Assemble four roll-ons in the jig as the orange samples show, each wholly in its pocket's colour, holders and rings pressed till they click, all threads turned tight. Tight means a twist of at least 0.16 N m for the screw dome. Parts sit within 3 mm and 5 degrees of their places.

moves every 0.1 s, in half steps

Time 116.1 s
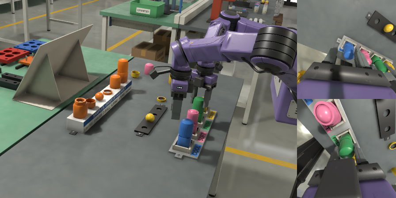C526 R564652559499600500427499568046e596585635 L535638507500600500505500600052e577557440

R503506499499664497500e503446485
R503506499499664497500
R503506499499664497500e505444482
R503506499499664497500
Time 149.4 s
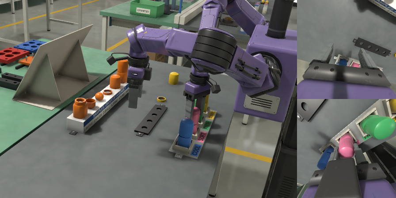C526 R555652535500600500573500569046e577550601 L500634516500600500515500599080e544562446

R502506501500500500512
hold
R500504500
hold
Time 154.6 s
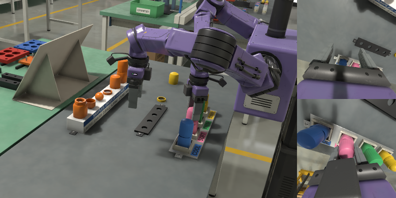C526 R555653535500600500488500599046e569563610 L500634516500600500515500599080e544562446

R503504499501662498500
R503504499500660500500e539440454
R501504498500634500500
R501502498500588500500
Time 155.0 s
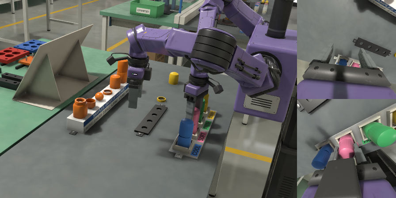C526 R555653535500600500563500578046e574553603 L500634516500600500515500599080e544562446

hold
hold
R500502500
hold
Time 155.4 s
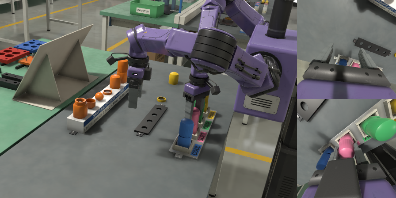C526 R555654535500600500572500570046e576551601 L500634516500600500515500599080e544562446

R500502500500500500500
R500502500500482500500
R500500500500464500500
R500500500500460500500
R500500500500472500518
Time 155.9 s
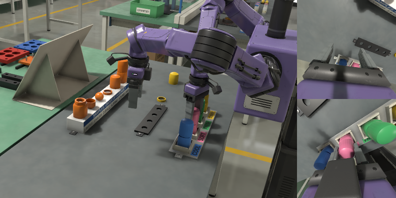C526 R555654535500600500562500578046e575552602 L500634516500600500515500599080e544562446

hold
R503500499
hold
R503496499e496504507
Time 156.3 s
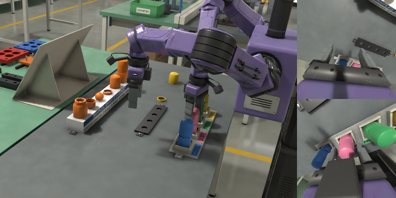C526 R555654535500600500558500582064e575553602 L500634516500600500515500599080e544562446

R500470500
R499438502
R497402508
R494388520e532460547
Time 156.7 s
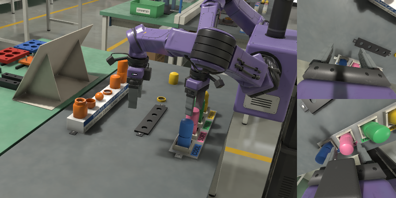C526 R555646535500600500558500582064e577550605 L500634516500600500515500599080e544562446

R483416553500498500500e527474569
R471458589500494500496e516494589
R460502617500492500500e509510601
R457526629501488498500e505522603
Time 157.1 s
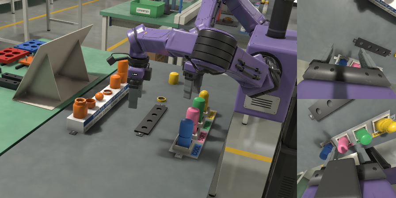C526 R552636544499600500556500583060e580547618 L500634516500600500515500599080e544562446

R456538631501488498500e507528600
R457542629501488498500e511534597
R457542629500488500500e516538594
R457542629502488501500e518540590
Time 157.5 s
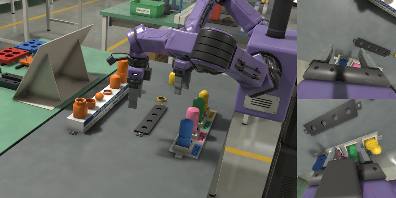C526 R544642567500600499550500586060e582552634 L500634516500600500515500599080e544562446

R458542632502488501500e522542588
R458542632502486501500e523544582
R457542629500486500500e527546577
R458544628500488500500e527548569
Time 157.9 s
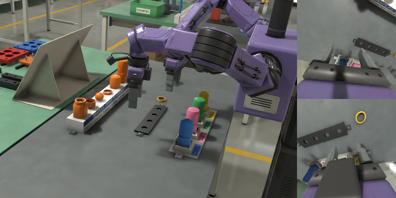C526 R538648585500600499545501590060e585559648 L500634516500600500515500599080e544562446

R461548620502488501500e524548558
R464554608502488501500e516552549
R472558580502488501500
R484560551502490501500
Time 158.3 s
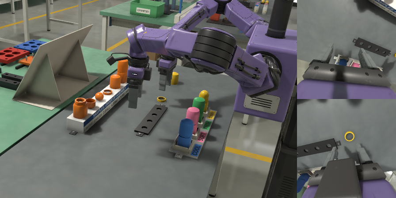C526 R532657605500600499537501593060e589567656 L500634516500600500515500599080e544562446

R491550525
R499536509
R499520502
R500508500500500500500
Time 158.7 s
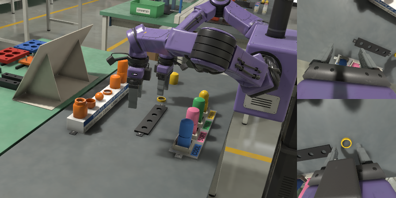C526 R531664608500600500535500594060e588571657 L500634516500600500515500599080e544562446

hold
hold
hold
R500522500
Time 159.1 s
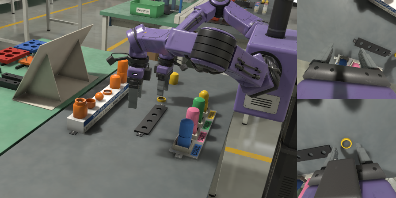C526 R530664608500600500535500594060e587571657 L500634516500600500515500599080e544562446

R499544502e487526499
R499556502e483530496
R501552503e485532497
R500536500
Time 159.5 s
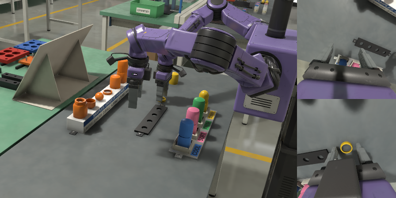C526 R530672609500600500535500594060e585575657 L500634516500600500515500599080e544562446

hold
hold
hold
hold
R500500500500500500473
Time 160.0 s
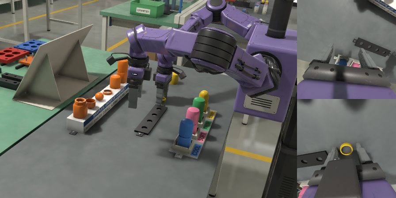C526 R530673609500600500535500594060e585576656 L500634516500600500515500599080e544562446

hold
hold
hold
R503484499
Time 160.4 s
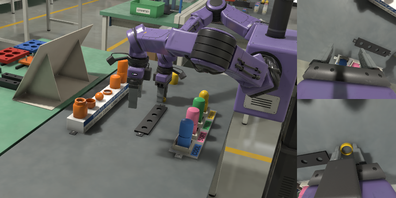C526 R530673609500600500535500594040e585576656 L500634516500600500515500599080e544562446

R504454498500500500492
R515422491500496500500e526458507
R531398482500488500500e537446509
R554394468501478498500e543444511
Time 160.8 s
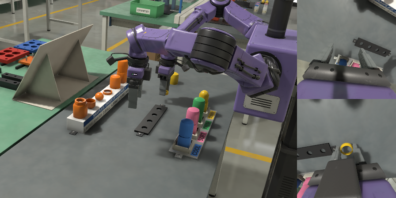C526 R533662607499600500532500595040e588571657 L500634516500600500515500599080e544562446

R573400457501468498500e544446509
R590414446501462498500e542452508
R599428438501460498500e539458506
R607438433501458498500e534460503
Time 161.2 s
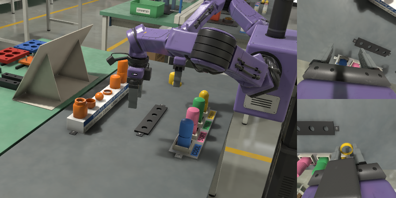C526 R546648598499600500513500599040e595563659 L500634516500600500515500599080e544562446

R611444431499458497500e528462497
R610450433499458497500e523464494
R606456435499458497500e518468490
R596470443498462499500e510476488
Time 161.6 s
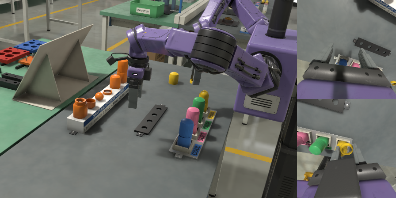C526 R563640588500600500490500600040e599557658 L500634516500600500515500599080e544562446

R580486454498466499500e502486489
R558502466498474499500
R532510480
R515512491
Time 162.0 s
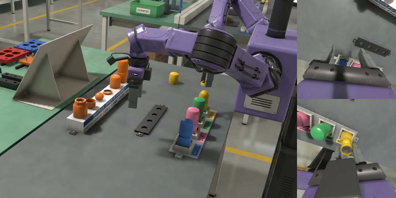C526 R572640582500600500477500597040e599555656 L500634516500600500515500599080e544562446

hold
hold
R500502500
hold
hold
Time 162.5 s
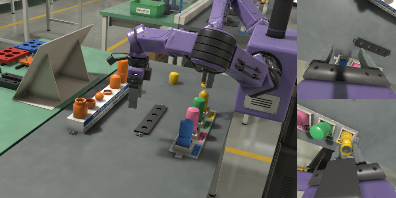C526 R572641582500600500476500597040e598555656 L500634516500600500515500599080e544562446

R500520500
R500540500
R500550500
R500548500e474520493
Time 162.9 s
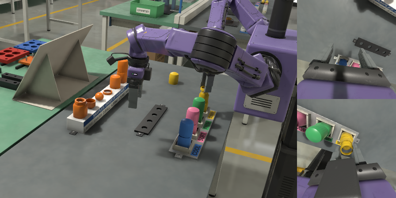C526 R572646582500600500476501597040e596556655 L500634516500600500515500599080e544562446

R500534500502500501500e479518496
R500522500e485514497
Re492506497
R500504500500500500510
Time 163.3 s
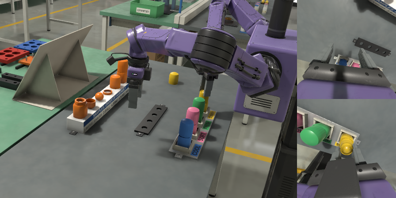C526 R572650582500600500476500597040e593559655 L500634516500600500515500599080e544562446

R500502500500500500509
hold
hold
R500498500
R500484500
